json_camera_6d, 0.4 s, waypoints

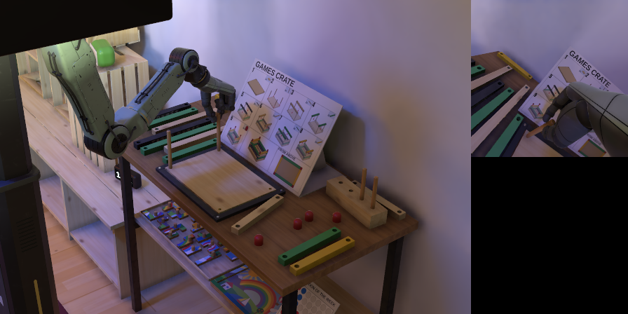R -58 -130 2417, 2 86 50, 81 -31 50, 0, tips 16 42 148, 27 68 151, 8 53 84, -13 50 74. Base. Camera 1289, 0 -85 -52
{"arm": {"position": [-0.058, -0.130, 2.417], "rotation": [-0.586, -0.398, 0.706, 0.810, -0.308, 0.499], "gripper": 0.000, "thumb": [0.016, 0.042, 0.148], "index": [0.027, 0.068, 0.151], "middle": [0.008, 0.053, 0.084], "ring": [-0.013, 0.050, 0.074]}, "base": [0.000, 0.000, 0.000]}

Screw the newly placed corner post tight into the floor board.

{"arm": {"position": [-0.057, -0.130, 2.415], "rotation": [-0.585, -0.405, 0.703, 0.811, -0.308, 0.498], "gripper": 0.006, "thumb": [0.017, 0.038, 0.148], "index": [0.024, 0.072, 0.151], "middle": [0.008, 0.053, 0.083], "ring": [-0.014, 0.050, 0.074]}, "base": [0.000, 0.000, -0.001]}
